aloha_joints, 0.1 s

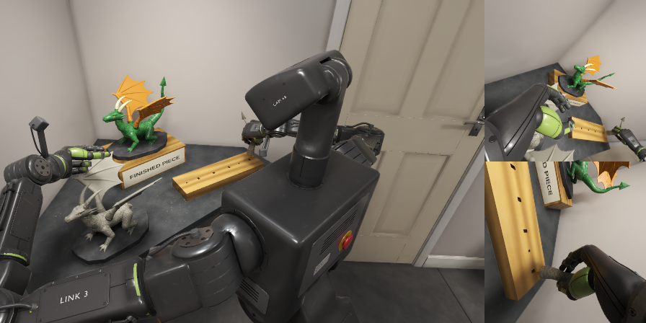R joints 32 75 -39 115 28 -57 15, 510 -433 127, 30 -55 -78, 92 37 9, 15, tips 15 31 124, 23 63 125, 6 60 125, -10 42 56, -22 41 51. L joints 62 57 -51 97 105 -45 64, 553 152 284, -5 -96 -29, -96 -3 29, 21, tips 16 -28 124, 24 -65 125, 7 -65 125, -10 -40 66, -22 -39 60. Torso joints 400. Base. Camera -201 431 771, 55 -62 -55, -71 -70 8
[1.086, 0.999, -0.898, 1.696, 1.830, -0.783, 1.115, 0.22, 0.016, -0.028, 0.124, 0.024, -0.065, 0.125, 0.007, -0.065, 0.125, -0.010, -0.040, 0.066, -0.022, -0.039, 0.060, 0.559, 1.309, -0.683, 2.004, 0.495, -0.994, 0.266, 0.16, 0.015, 0.031, 0.124, 0.023, 0.063, 0.125, 0.006, 0.060, 0.125, -0.010, 0.042, 0.056, -0.022, 0.041, 0.051, 0.400, 0.000, 0.000, 0.000]

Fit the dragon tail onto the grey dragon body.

[1.086, 0.999, -0.898, 1.696, 1.830, -0.783, 1.115, 0.23, 0.016, -0.029, 0.124, 0.024, -0.065, 0.125, 0.007, -0.065, 0.125, -0.010, -0.041, 0.066, -0.021, -0.039, 0.060, 0.562, 1.308, -0.683, 2.006, 0.497, -0.999, 0.265, 0.01, 0.016, 0.042, 0.121, 0.023, 0.058, 0.123, 0.006, 0.057, 0.124, -0.011, 0.044, 0.055, -0.021, 0.041, 0.051, 0.400, 0.000, 0.000, 0.000]
